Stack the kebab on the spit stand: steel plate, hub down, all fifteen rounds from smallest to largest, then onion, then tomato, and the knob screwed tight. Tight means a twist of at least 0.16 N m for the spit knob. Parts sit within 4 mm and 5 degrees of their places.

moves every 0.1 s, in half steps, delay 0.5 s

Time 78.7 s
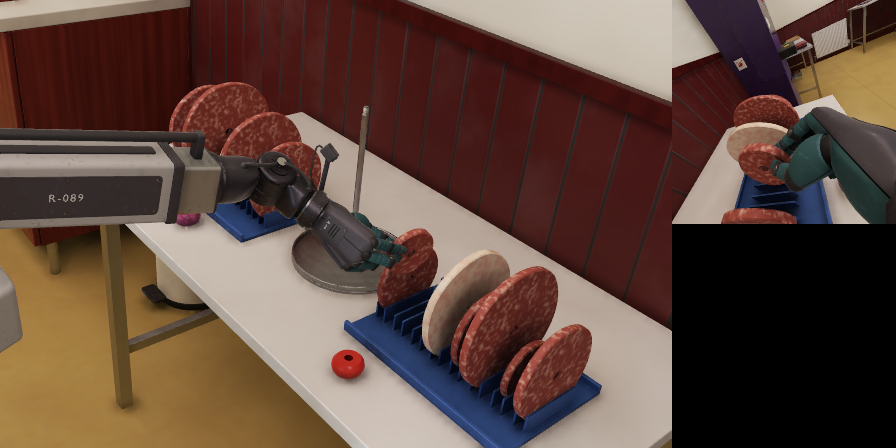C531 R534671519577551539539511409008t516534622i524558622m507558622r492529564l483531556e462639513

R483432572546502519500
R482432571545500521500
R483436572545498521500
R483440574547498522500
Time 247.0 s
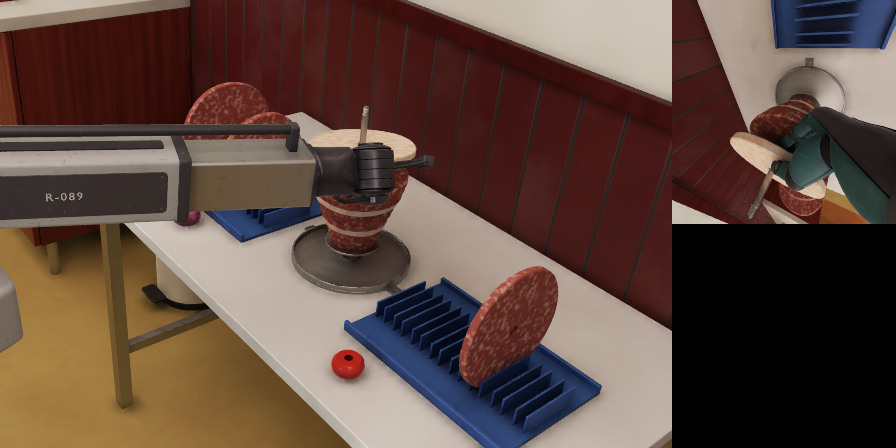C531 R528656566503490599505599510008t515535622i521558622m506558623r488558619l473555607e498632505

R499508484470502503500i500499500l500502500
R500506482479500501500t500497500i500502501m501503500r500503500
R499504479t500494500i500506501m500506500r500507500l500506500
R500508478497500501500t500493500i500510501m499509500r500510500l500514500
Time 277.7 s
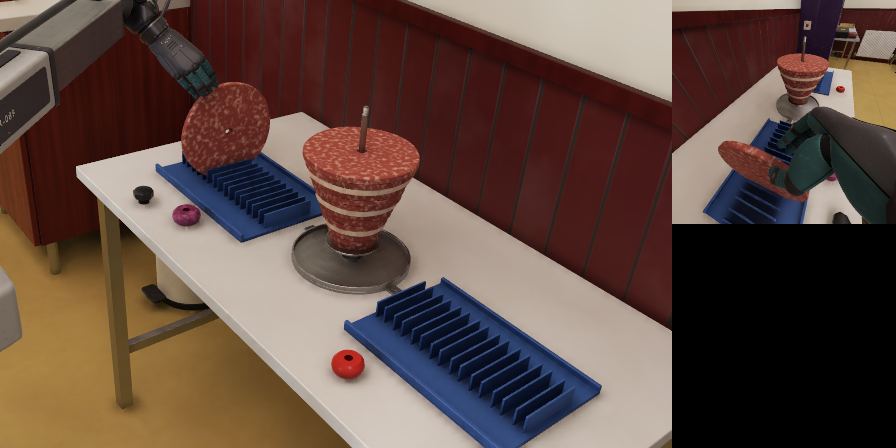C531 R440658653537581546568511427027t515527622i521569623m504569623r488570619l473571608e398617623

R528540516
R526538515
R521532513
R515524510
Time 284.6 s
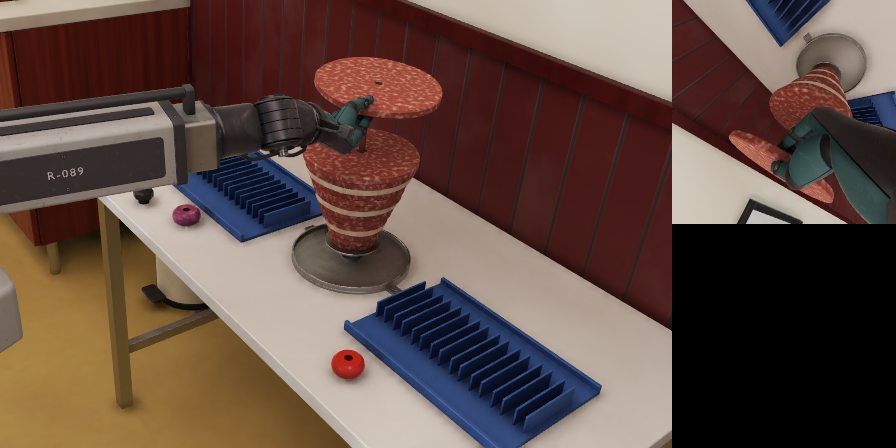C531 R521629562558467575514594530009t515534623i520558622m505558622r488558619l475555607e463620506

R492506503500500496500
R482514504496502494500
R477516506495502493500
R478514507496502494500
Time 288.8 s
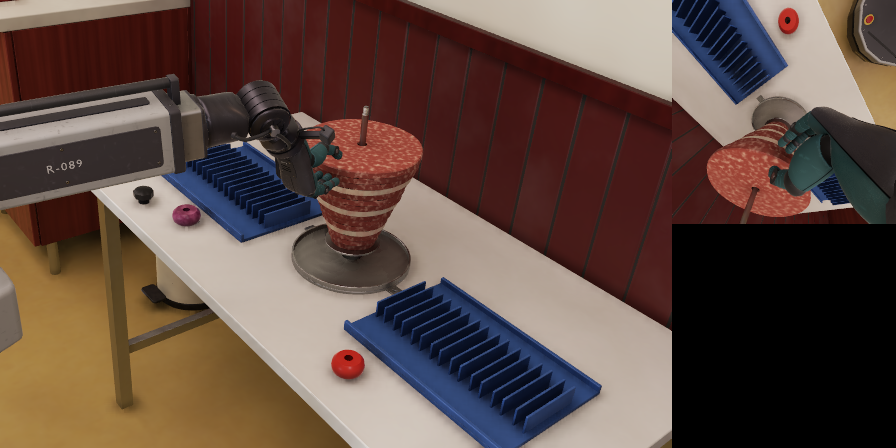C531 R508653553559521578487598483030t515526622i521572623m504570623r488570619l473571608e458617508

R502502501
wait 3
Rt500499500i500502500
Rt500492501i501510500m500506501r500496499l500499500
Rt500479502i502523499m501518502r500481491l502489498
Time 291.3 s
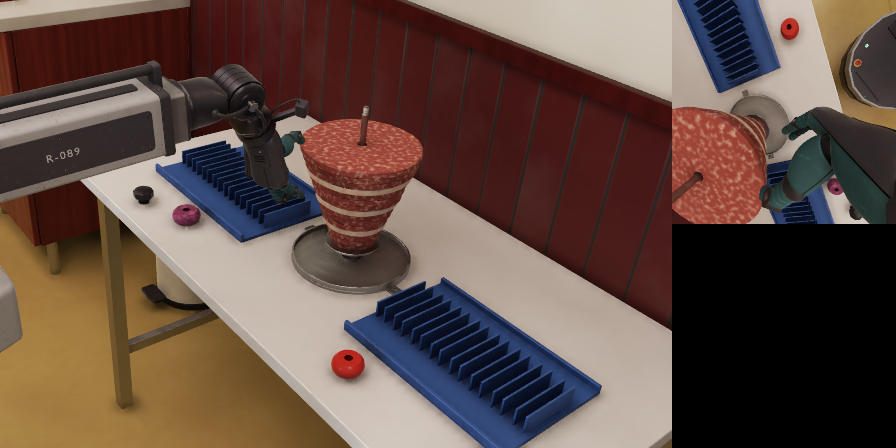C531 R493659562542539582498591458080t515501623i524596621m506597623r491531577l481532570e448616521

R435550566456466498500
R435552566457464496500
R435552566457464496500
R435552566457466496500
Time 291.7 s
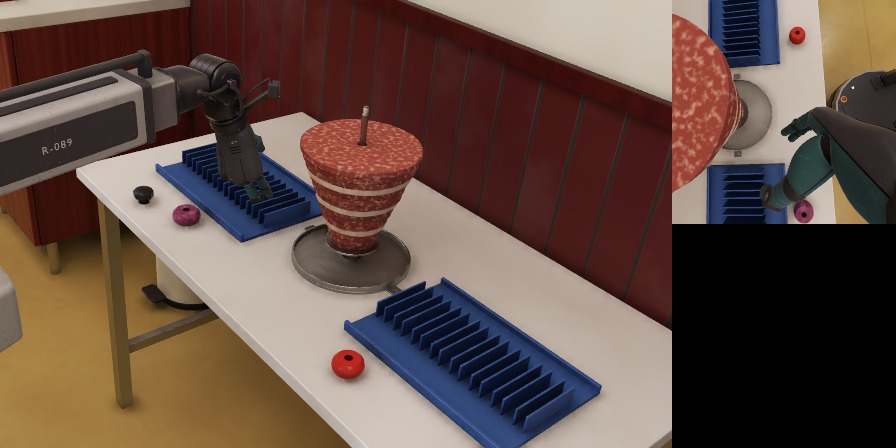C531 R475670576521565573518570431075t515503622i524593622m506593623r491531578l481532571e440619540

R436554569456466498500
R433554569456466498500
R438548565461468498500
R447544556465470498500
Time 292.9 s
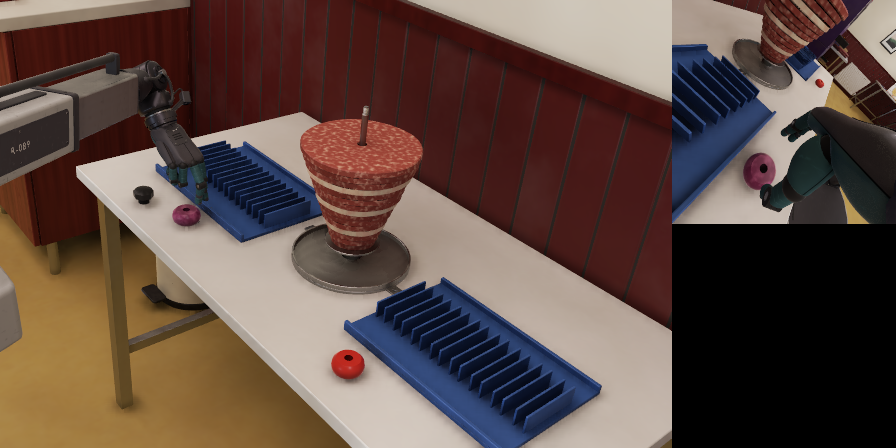C531 R436701611500600502573501432075t515503622i524592622m506593623r491531578l482532571e408646602

hold
hold
R503498499
hold
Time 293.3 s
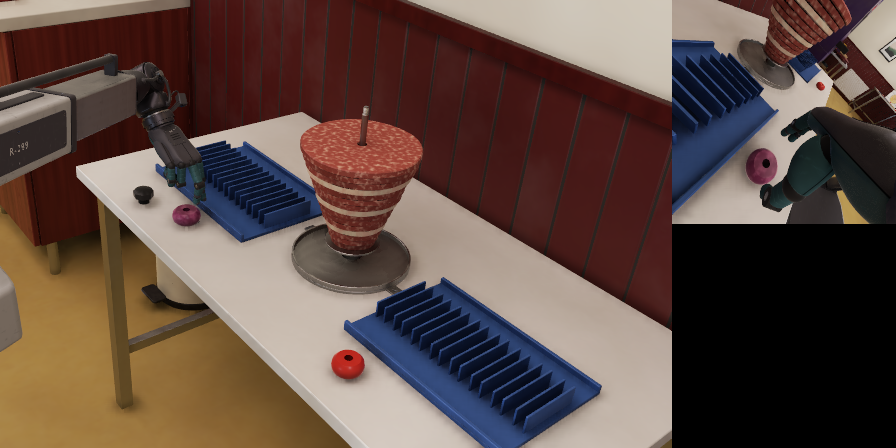C531 R435702612500600499575500433075t515503622i524592622m506593623r491531578l482532571e407647603

R503500499
hold
R503504499
R502518496
R503534495
R504546497
R503548499
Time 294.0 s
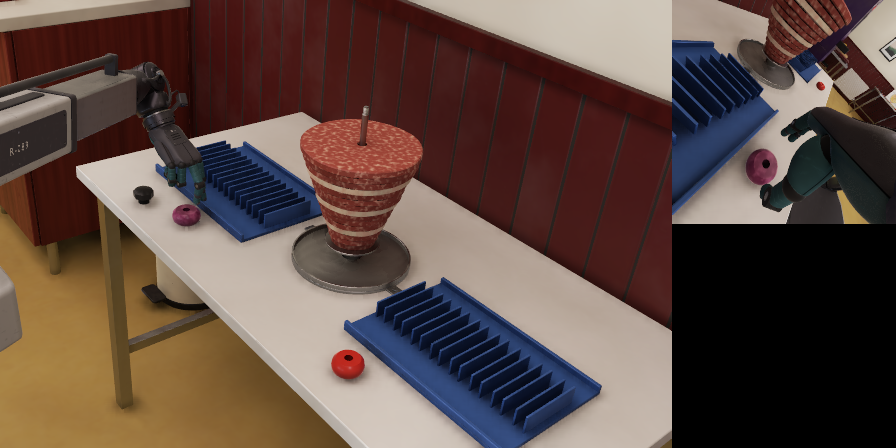C531 R435702612500600500574500433075t515503622i524592622m506593623r491531578l482532571e407647603

R503544499
R503536499
R502520501
R500506500
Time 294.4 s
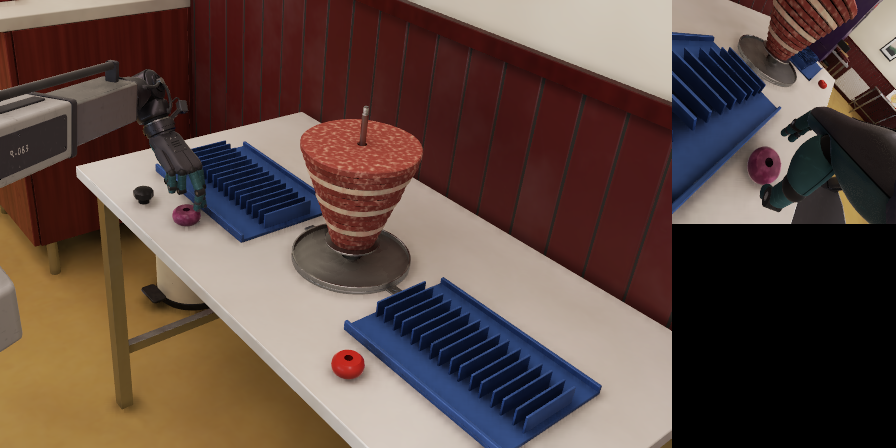C531 R435706611500600500574500433075t515503622i524592622m506593623r491531578l482532571e407650603

hold
R503500499
Ri500498501m500499500
Rt500504500i500495501m500496500
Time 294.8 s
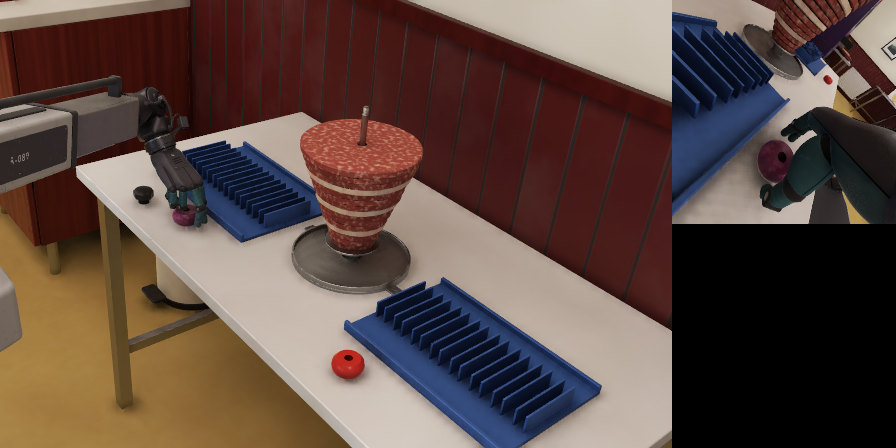C531 R435715611500600500574500433075t515503622i524592622m506593623r491531578l482532571e408658603

hold
Rt500504500i500496501m500495500
Rt500503500m500495500
Rm500495500
Rt500502500m500495500
Rt500503500m500495500
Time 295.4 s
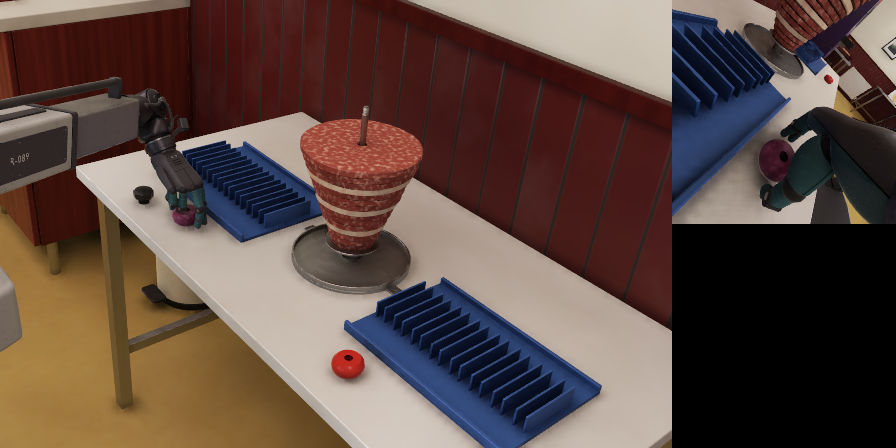C531 R435715611500600500574500433073t515503622i524590623m506592623r491531578l482532571e408659603

Rt500503500m500495500
Rt500504500i500504500m500495500
Rm500494500
Ri500502500m500498500r500500499
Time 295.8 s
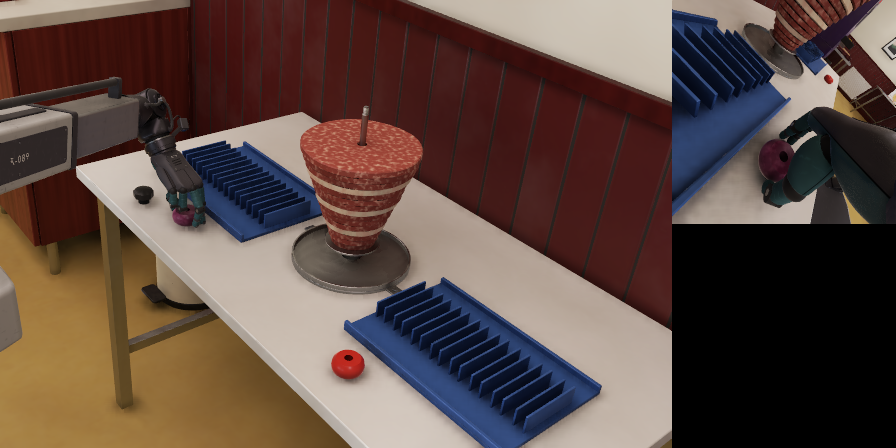C531 R435715611500600500574500433064t515508622i524586623m506587623r491531578l482532571e408659603

Rt500510499i500496501m500495499r500499496l501500498
Rt501517497i499492501m500492498l502499496
Rt501518497i499492501m500490497r500499496
Ri500494500m500488497r500499496l502499496
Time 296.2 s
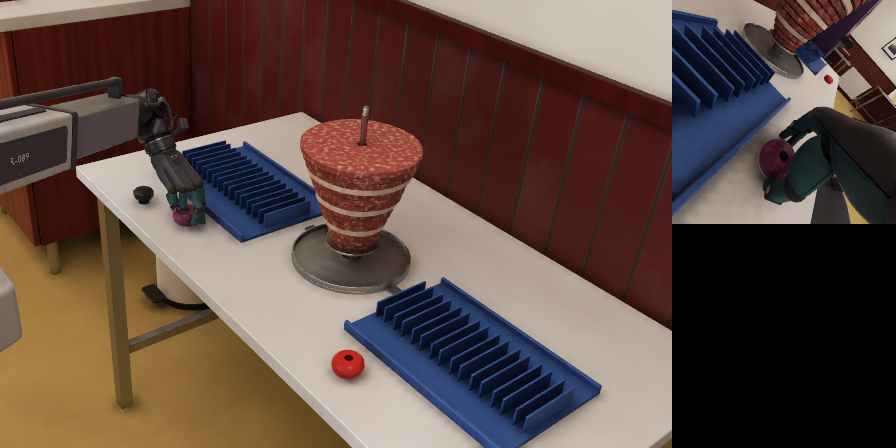C531 R435715611500600500574500433058t515510622i524586623m506581623r491531578l482532571e408659603

Rm500487497r500499496l502499496
Rt500516497r500499496l501499496
Rr500499496l501499496
Ri499498500r500499496l501500496
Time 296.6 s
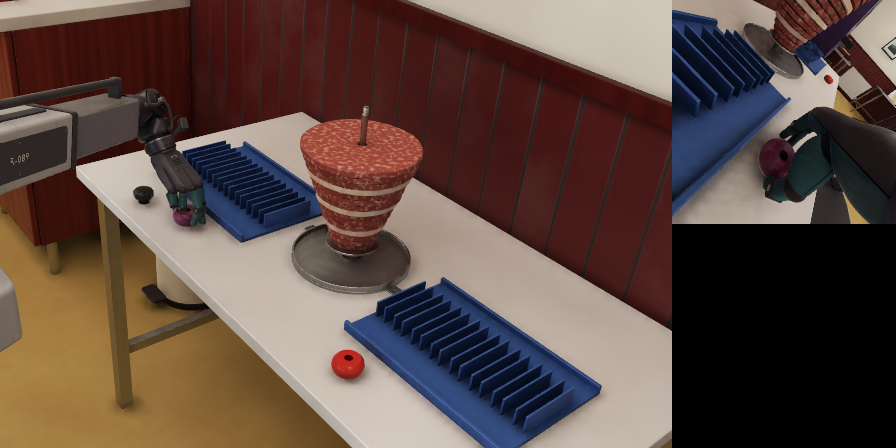C531 R435715611500600500574500433056t515512622i524587623m506580623r492531577l482532570e408659603

Rr500499496
Rr500499496
Rt499516497r500499496l500501498
R500496500
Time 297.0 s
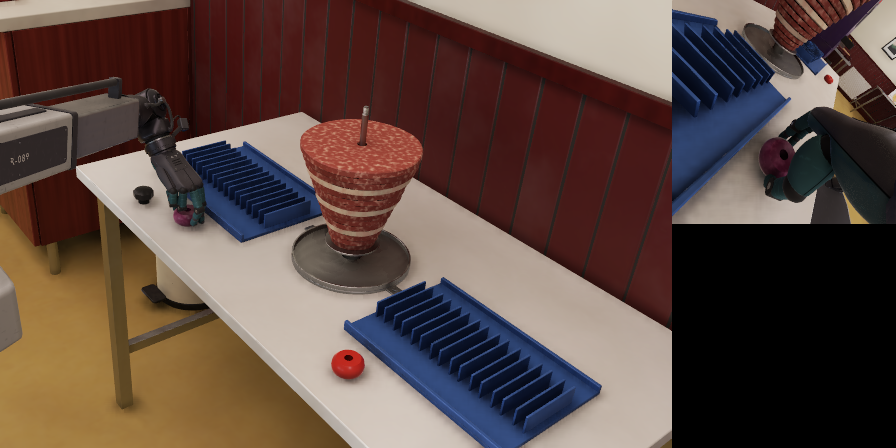C531 R435715611500600500574500433052t516514622i524583623m506580623r492530572l483530563e408659603

R500476500
R503450499r500500497l500500499
R511428496500496500500
R521414495501490503500
R539408490502482505500
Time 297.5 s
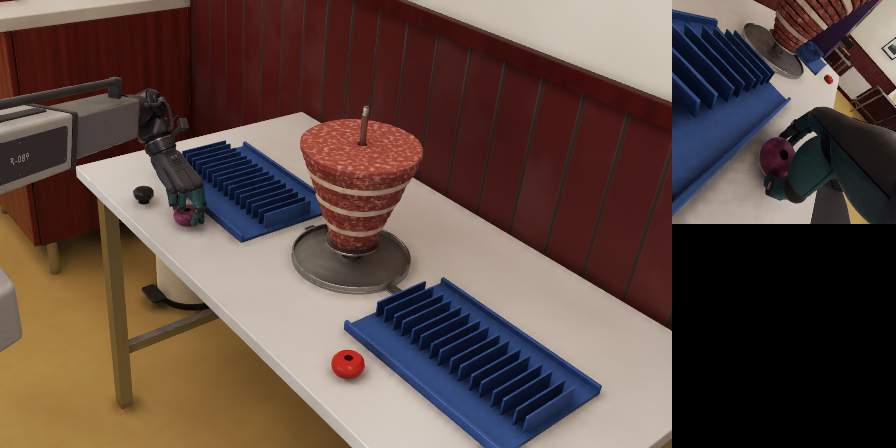C531 R435715611500600500574500433053t516514622i523583623m506581623r492528567l483530558e408659603

R556406486504472506500
R572412483504466506500
R574416482502462505500
R576416483502460505500
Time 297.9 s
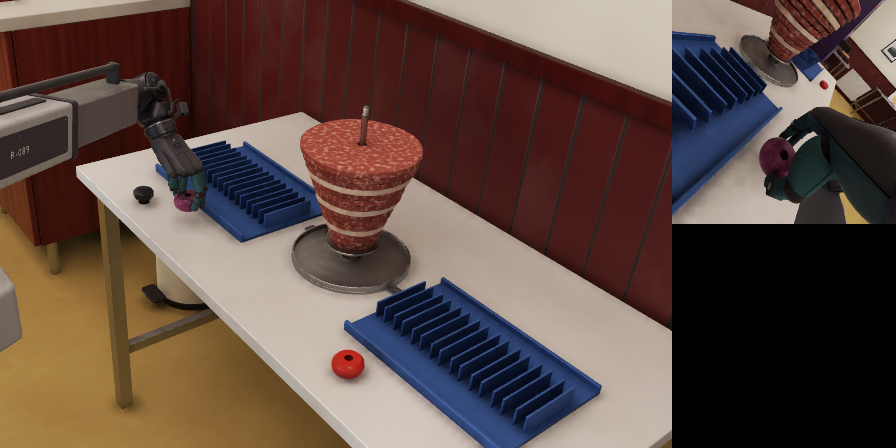C531 R436706611500600500575500434053t515514622i523583623m506581623r492528565l483531557e408651602

R576418483504460506500
R577418481504460504500
R578418479503460504500
R576420478504460502500
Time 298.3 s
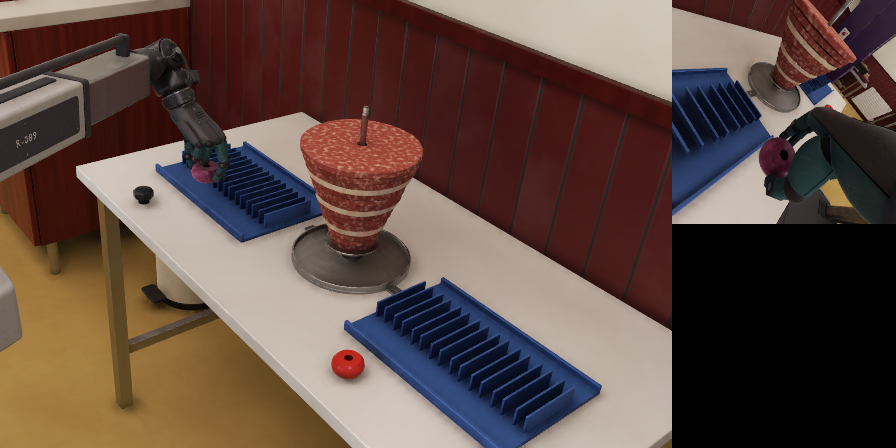C531 R446687609495600501586505449053t515514622i523583623m506581623r492528564l483531556e416633595

R579422477504460502500
R580426475503458499500
R582426475503456499500
R583430473504456497500
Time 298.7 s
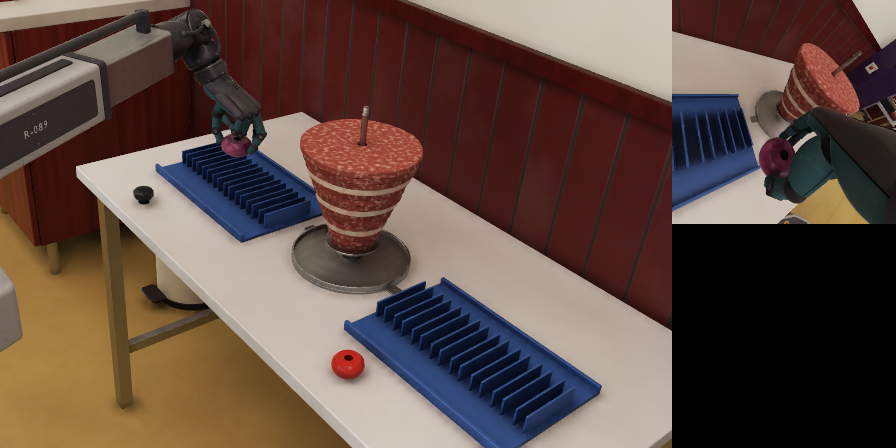C531 R464667604490599501597510479053t515514622i523583623m506581623r492528564l483531556e429617584

R584434471504456497500
R587438470503456495500
R591438467504456493500
R590442465504456493500
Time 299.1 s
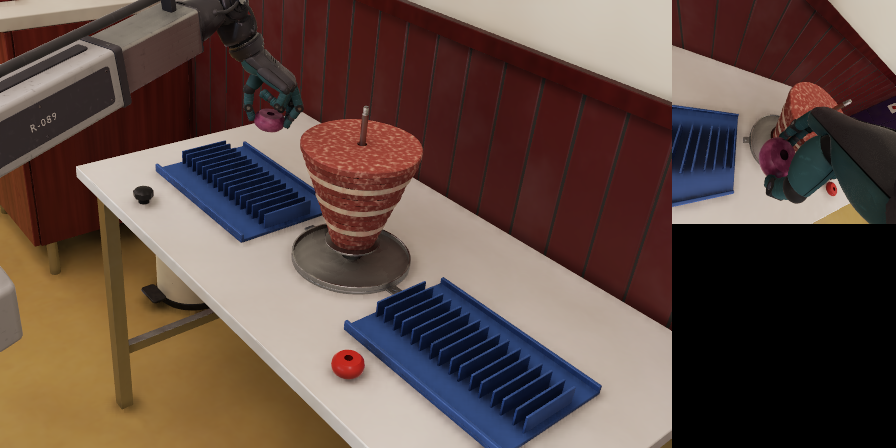C531 R480651600489599499599511510053t515514622i523583623m506581623r492528564l483531556e444603574

R585444465504456493500
R579452468504460493500
R568458472504466493500
R548470480503474495500
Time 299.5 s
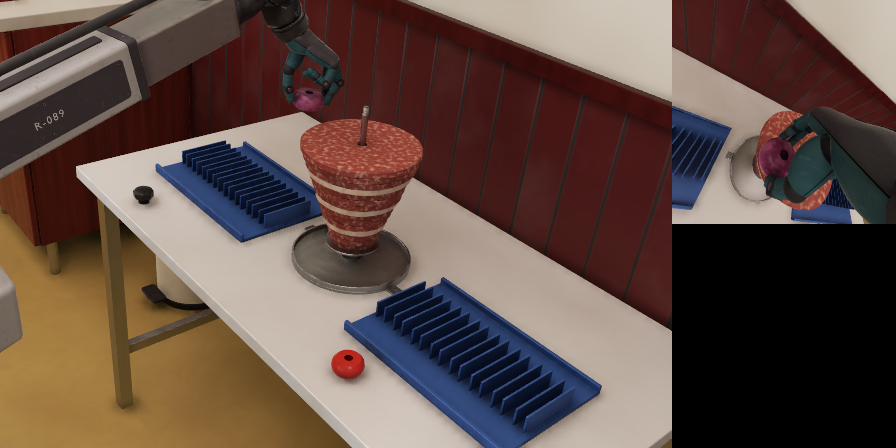C531 R498637594492600498591509541053t515514622i523583623m506581623r492528564l483531556e461591563

R529482488502484496500t498515497i501497500r500501498
R514490494502492496500
R508496497
R504498500
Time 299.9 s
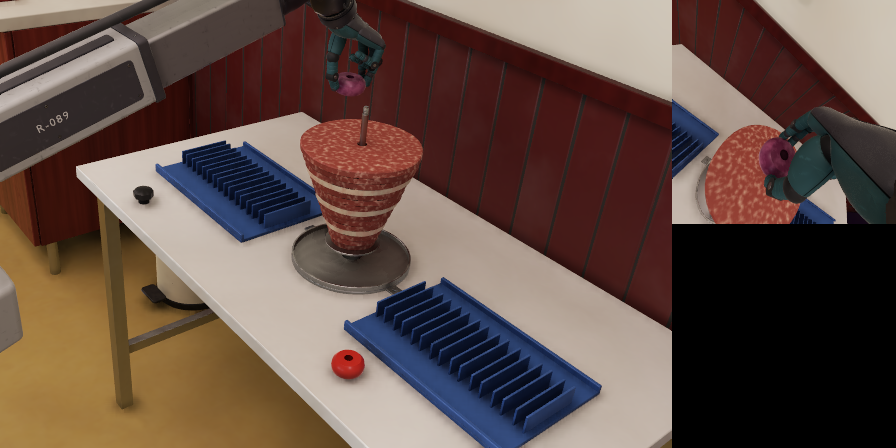C531 R516626587497600498575503567053t515514622i523583623m506581623r492528564l483531556e479582551

Rt501516498
hold
hold
hold
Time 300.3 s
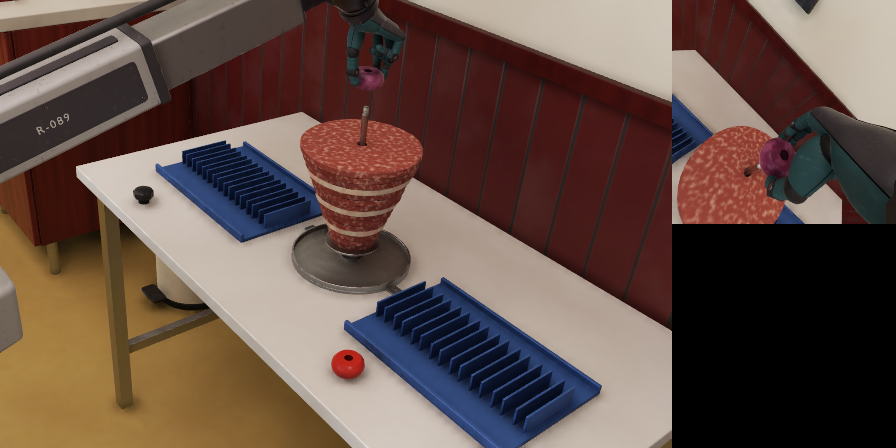C531 R522622584500600500567500574052t514514622i524582623m506581623r492528563l483531556e487579546

hold
R497500501
hold
R499500502500498500500
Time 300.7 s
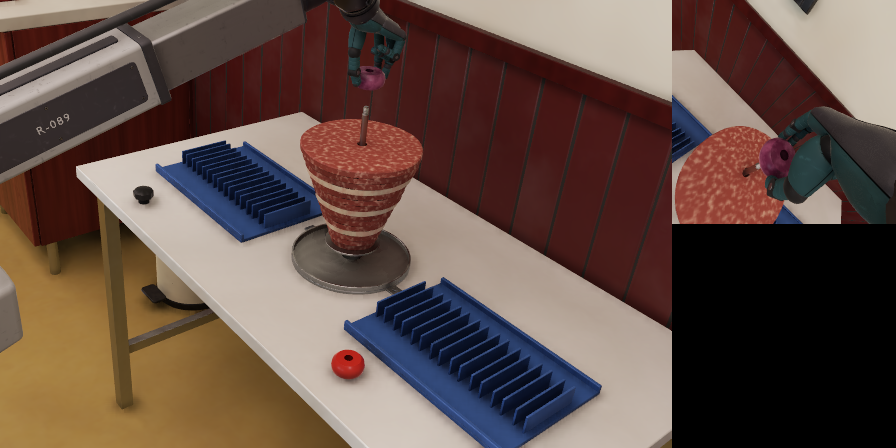C531 R522622584500600500567500574052t514514622i524582623m506580623r492529563l483531556e487579546

Rt502516497m500487497
hold
R502502501
R504516502
R503532504
R503538504
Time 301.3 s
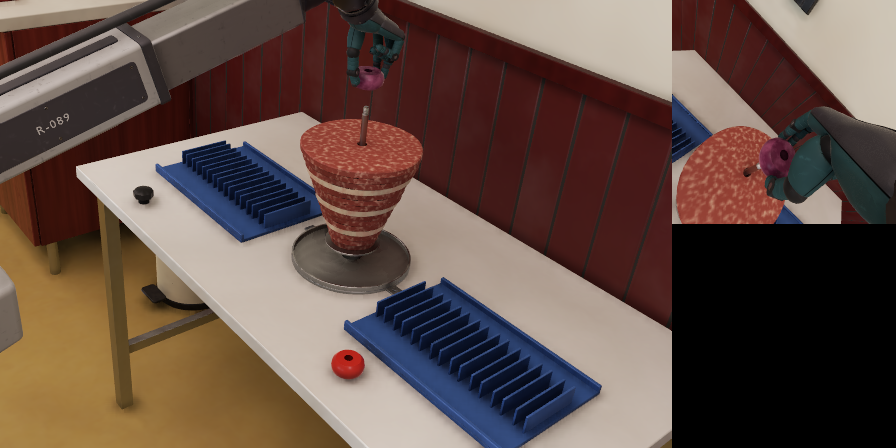C531 R522622584500600500567500574052t514514622i524582623m506580623r492529563l483531556e487579546

R503538504
R504530502
R502526501
R500526500
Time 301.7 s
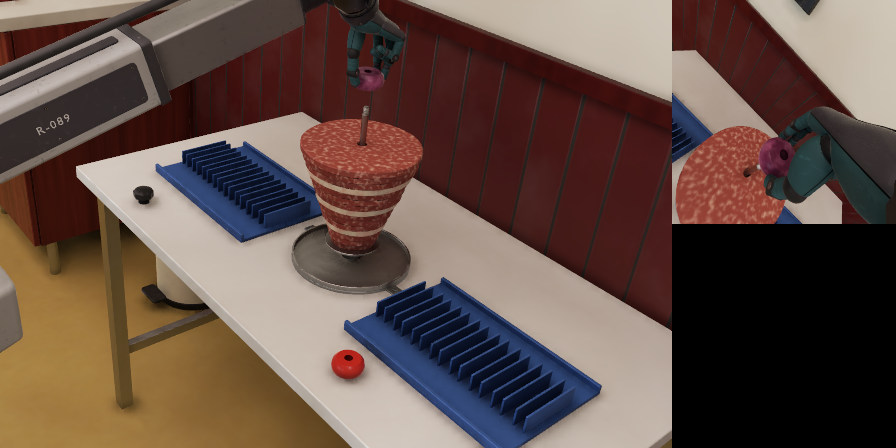C531 R522623584500600500567500575052t516514622i524583623m506580623r492529563l483531556e487580546

R500530500
R502538501
R502548501
R500552500
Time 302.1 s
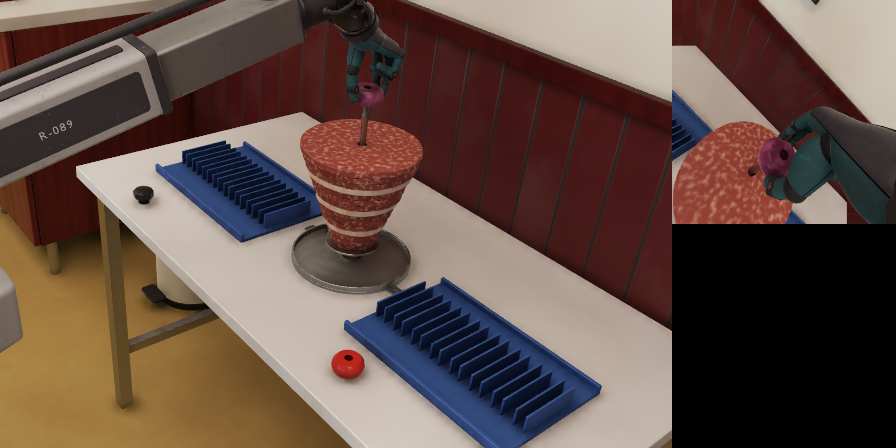C531 R522631585500600500567500575052t516514622i524583623m506580623r492529563l483531556e487587547

R500550500
R500544500
R500536500
R500522500
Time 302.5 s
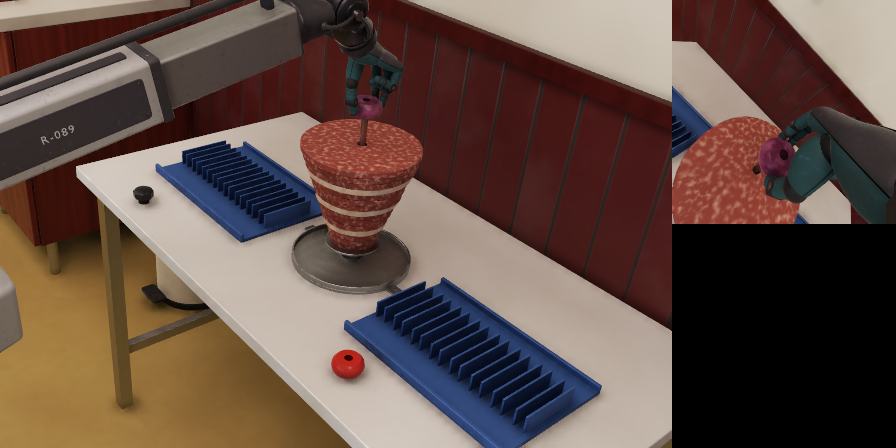C531 R522636585500600500567500575052t516514622i524583623m506580623r492529563l483531556e487592546

hold
hold
hold
Rt500508499i499499500m500493499
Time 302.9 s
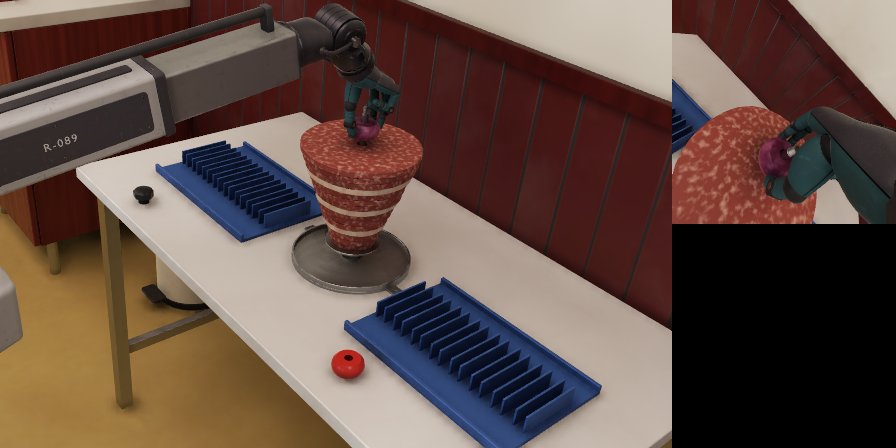C531 R522648585500600500567500575052t516514622i524583623m506580623r492529563l483531556e487601546

Rt500499500i501500500m500499500r500500499
Ri500501500m500501500r500499500
Rr499500500
Rt500499500i500502500m500501500r500501500
Ri500502500m500501500r500501500
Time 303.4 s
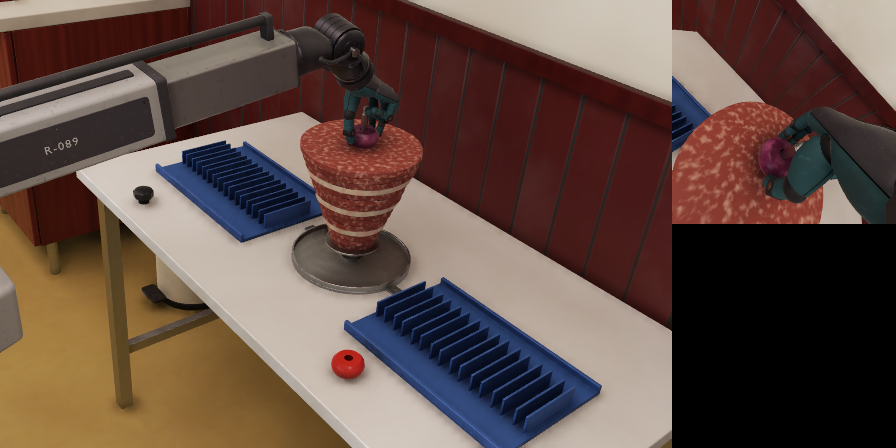C531 R522651585500600500567500575052t516514622i524583623m506580623r492529563l483531556e487604546

Rt500495500i500505500m500505500l500500501
Rt500493500i500506500m500508500r500499505l500500502
Rr499501510l500500508
Rl500500508
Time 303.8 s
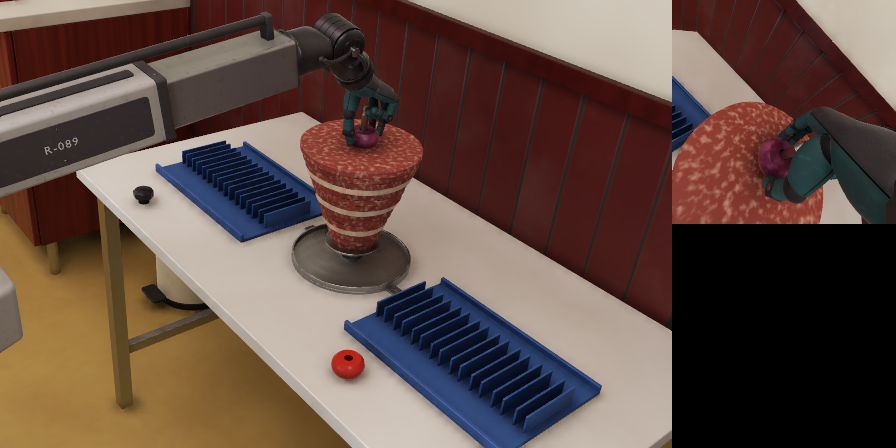C531 R522651585500600500567500575055t516512622i524583623m506582623r492528564l483531556e487604546

Rt500499500i499500500m500501500r499502508l500502510
Rr499502505l500502507
Rr500501503
hold
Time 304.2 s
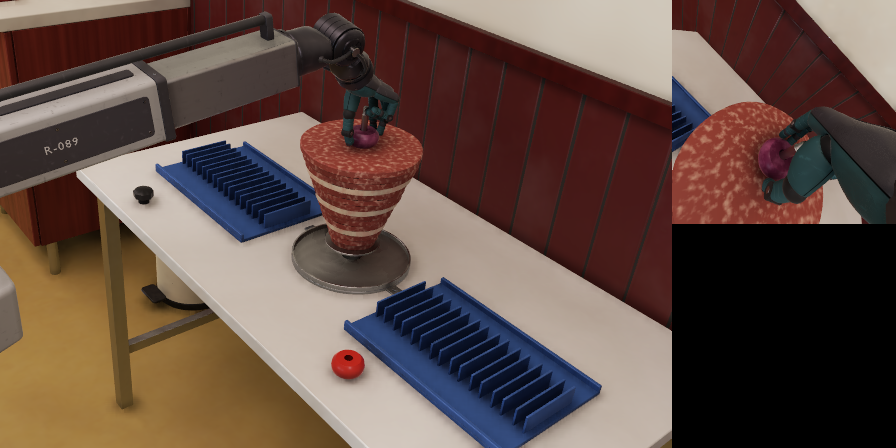C531 R522651585500600500567500575064t516508622i524588623m506587623r493529565l483531557e487603546

Rl500500502
hold
hold
R501480503i500501500
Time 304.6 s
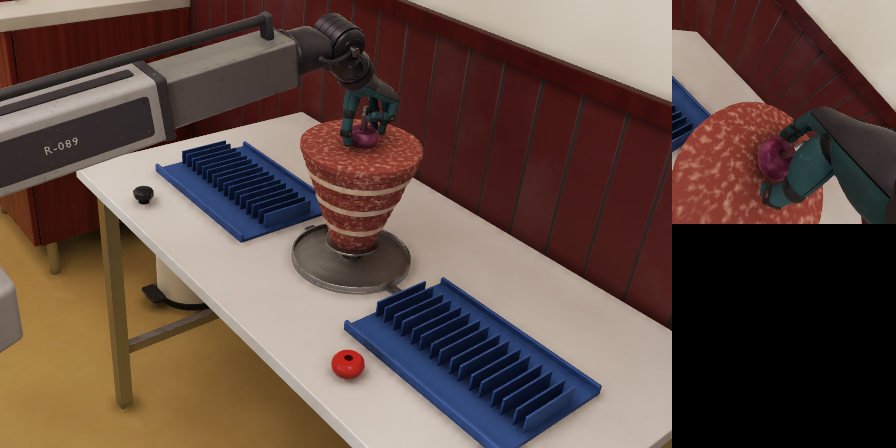C531 R522651585500600500567500575071t516505622i524590623m506590623r491530576l483532568e487603546

R502460501
R501446498
R503448490
R514462460500494500500
R525482425500490500500
R526504405501488498500
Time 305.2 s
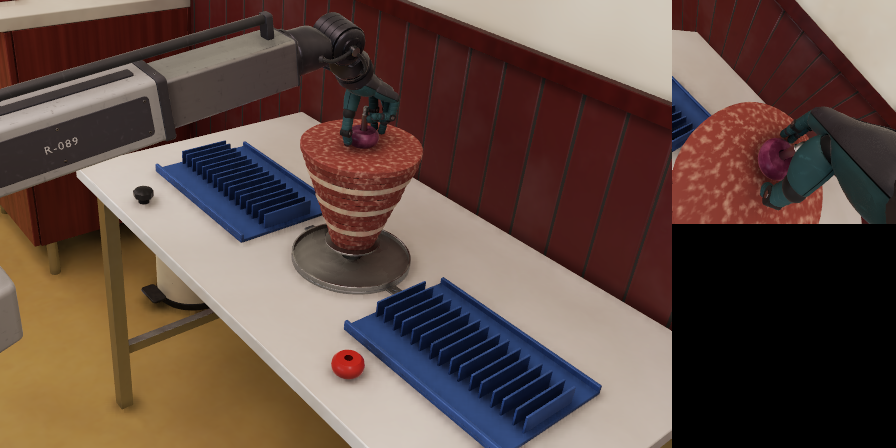C531 R522649585500600500567500575071t515505622i523590623m506590623r492531578l482532570e487602546

R519518400501486498500
R510526397500484500500
R503530396500484500500
R499540401500482500500
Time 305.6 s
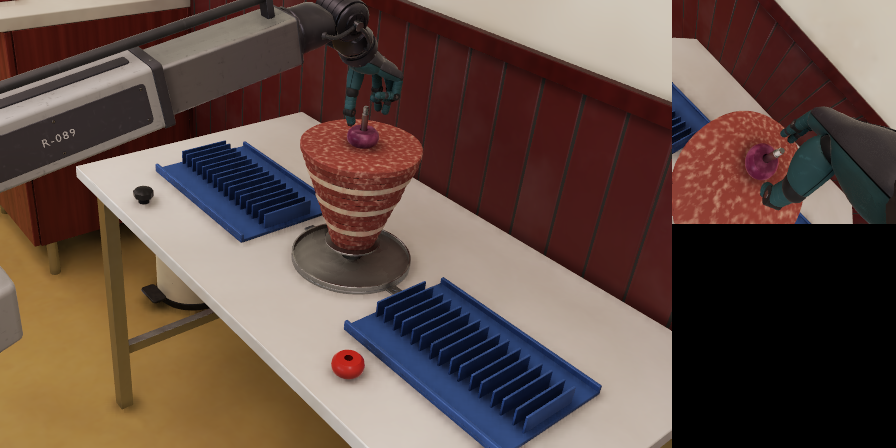C531 R523639581500600500565500576071t516505622i523591623m506590623r492531578l482532570e488594543

R495548403500482500500
R493558411499480502500
R490566419497480501500
R491574426497480501500
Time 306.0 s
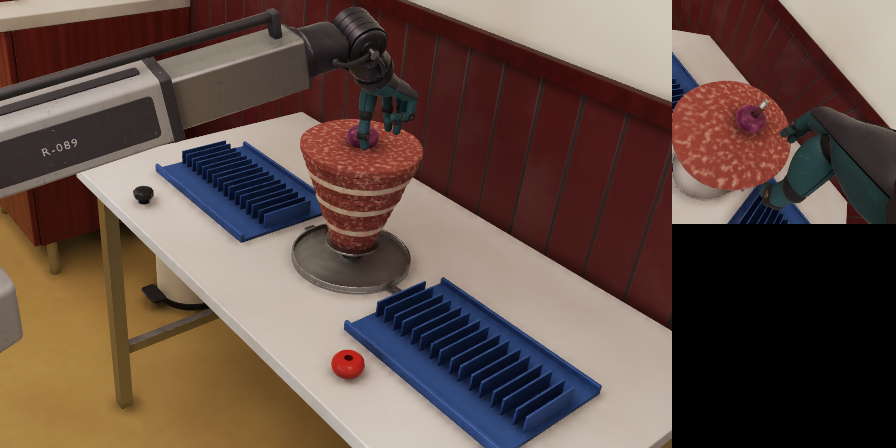C531 R528642560502600500557499582071t515505622i523591623m506590623r492531578l482532570e492596523

R489580429497480501500
R488582436496478503500
R484584438496478503500
R485586441499478502500
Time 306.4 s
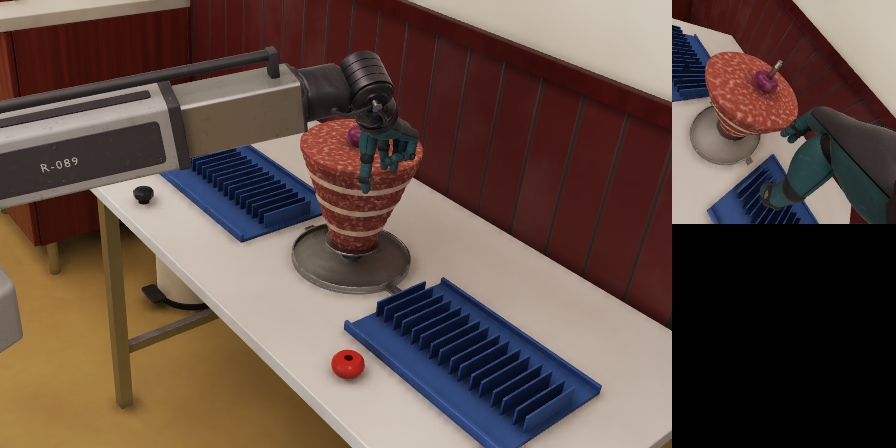C531 R527651540502600501546498589071t515505622i523591623m506590623r492531578l482532570e493605504

R485588441499478502500
R485588441499480502500
R484584443497480501500
R487572451497482501500
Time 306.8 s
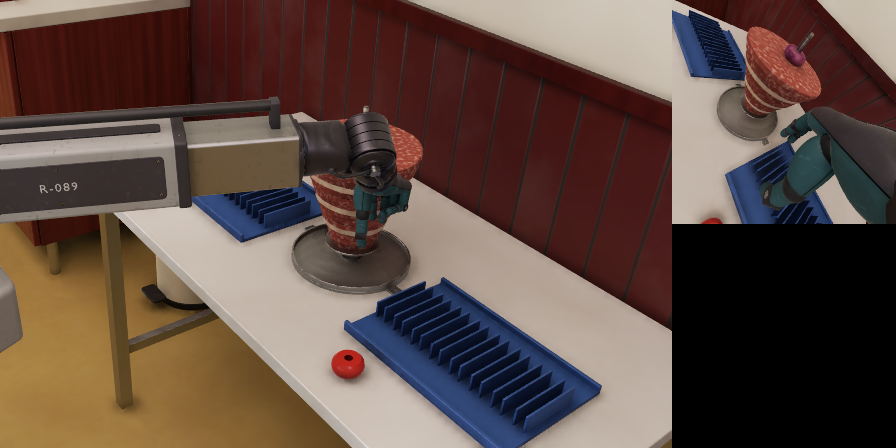C531 R525666526501600501534499594071t515505622i523591623m506590623r492531578l482532570e494618490

R490562459499484502500
R492546471500488500500
R494530481500492500500
R497514492
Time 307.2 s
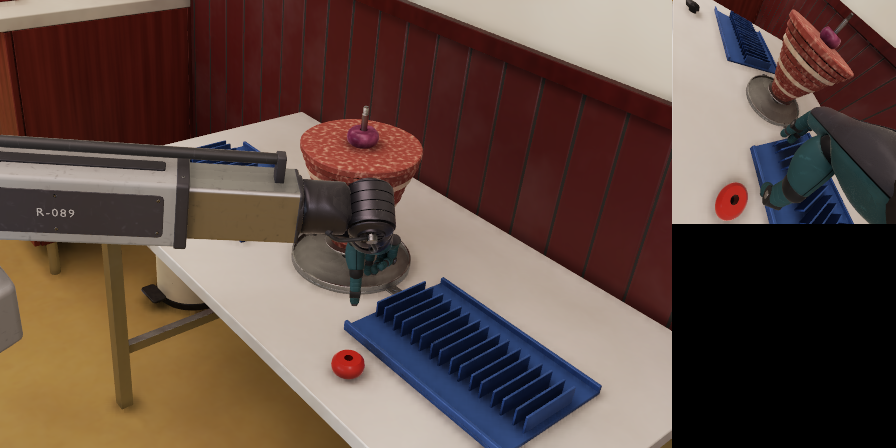C531 R521687511500600500517500599071t515505622i523591623m506590623r492531578l482532570e495634479

hold
hold
hold
R504518500
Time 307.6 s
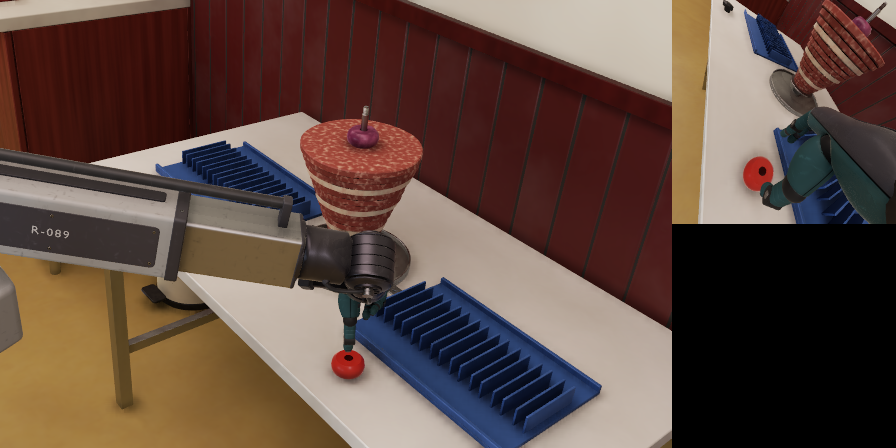C531 R518700502500600500505500600071t515505622i523591623m506590623r492531578l482532570e496645472

R509536500
R509548500
R506548501
R502544501498500499500
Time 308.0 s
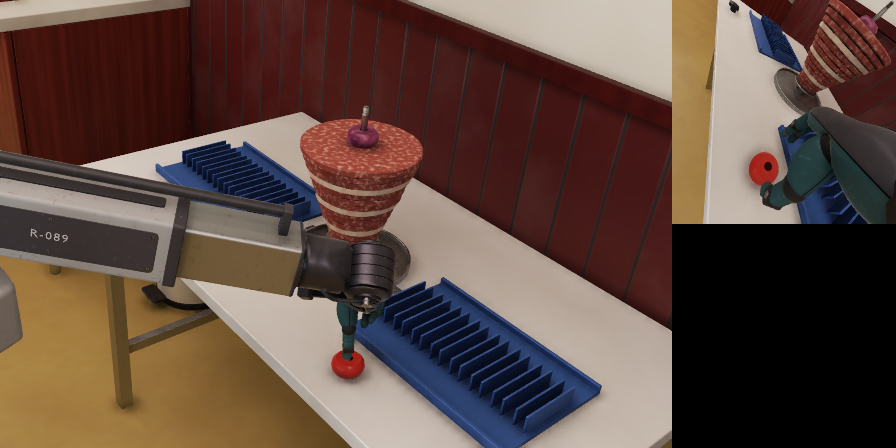C531 R518702501500600500503500600071t515505622i523591623m506590623r492531578l482532570e496647471

R501536503
R499520502
hold
R500500500
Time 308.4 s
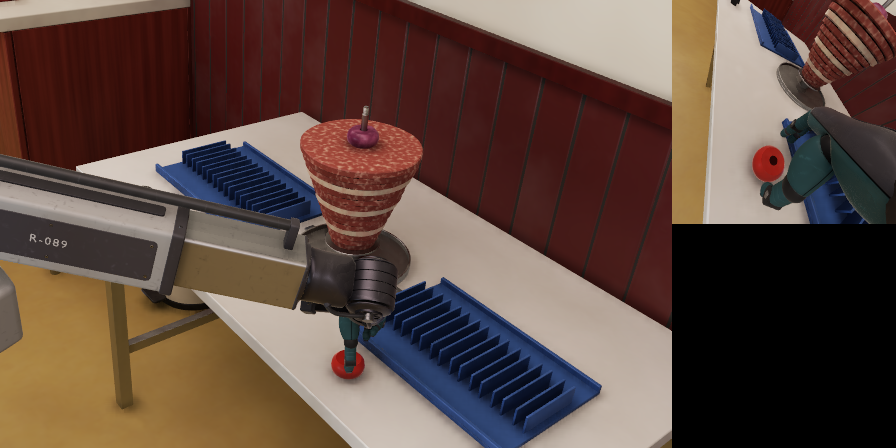C531 R519709501500600500503500600071t515505622i523591623m506590623r492531578l482532570e498652470

hold
Rt500502500i500499501m500499500
R501500503t500505500i500495501m500495500
hold
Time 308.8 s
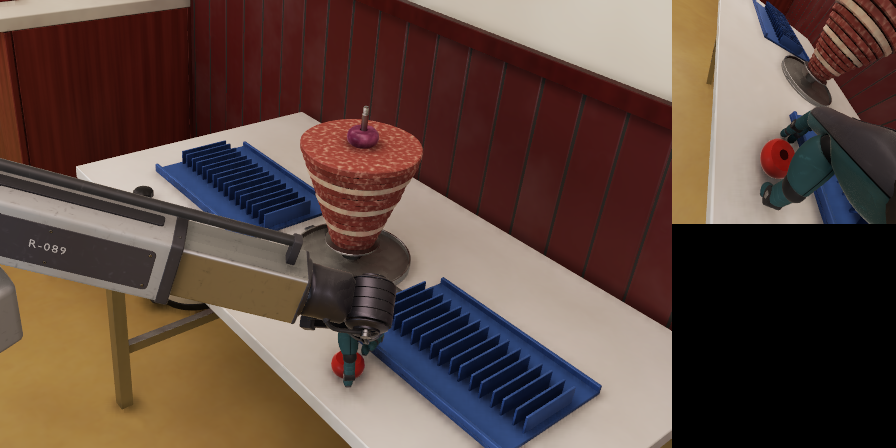C531 R520716501500600500503500600071t515505622i523591623m506590623r492531578l482532570e498658471

Ri500497500m500496500
Rt499502500m500495500
Rt499502500m500495500
Rt499502500i500504500m500495500
Rt500503500m500494500
Rt500503500m500494500
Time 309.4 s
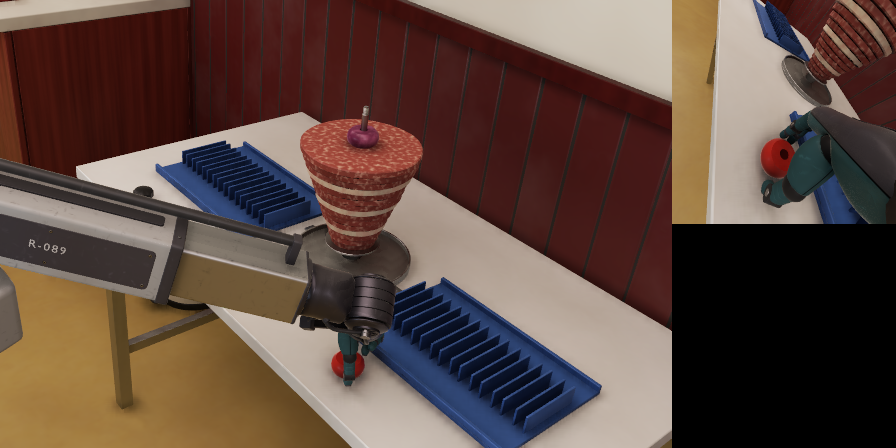C531 R520716501500600499503501600064t516508622i523587623m506587623r492531578l482532570e498658471

Rt500503500i500502500m500494500
Rt500501500m500498500
Rt500506499i500497500m500496498r500500499l500500499
Rt501513498i500493501m500492498r500499496l501500497
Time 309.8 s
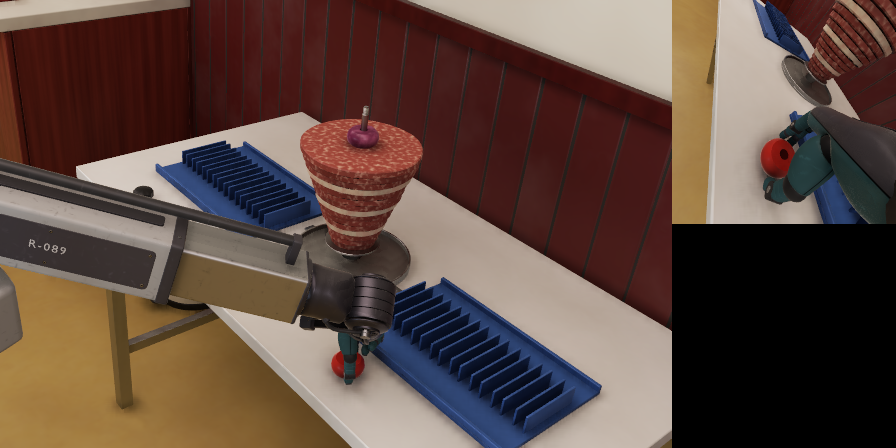C531 R520716501500600499503500600058t515511622i523588623m506581623r492531578l482532570e498658471

Rt501518497i500491501m500490497l502499496
Rr500499496l502499496
Rt500516497i500495500m500487497r500499496l501499496
Rm500486497r500499496l501499496
Rr500499496l501499496
Rr500499496l501500496
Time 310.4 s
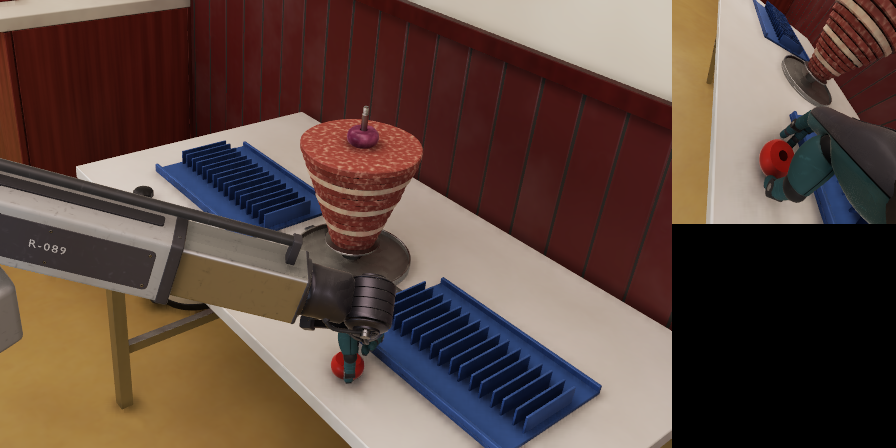C531 R520716501500600499503501600055t515513622i523589623m506577623r492531578l482532570e498658471

Rr500499496
Rr500499496l500500498
Rr500499496l500500498
hold
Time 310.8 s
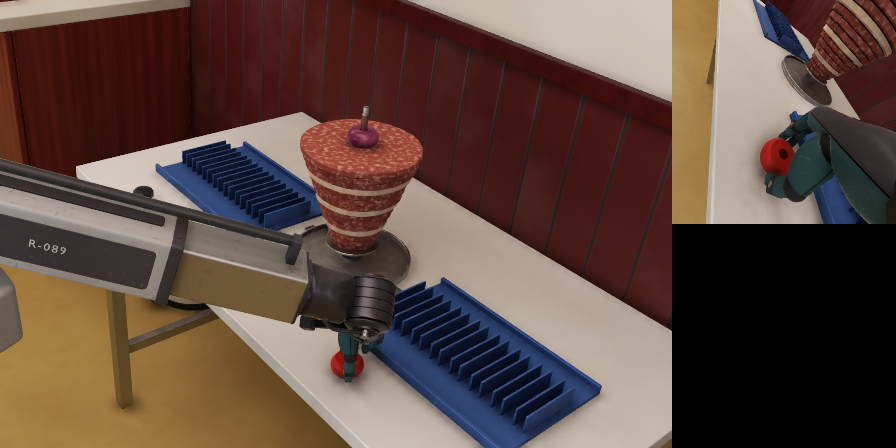C531 R520716501500600500503500600048t516516622i524581623m506578623r492529572l483530563e498658471

R499496502
R499476502r500500497l500501499
R501452503
R501430507
R501418516
R502408535499502502500
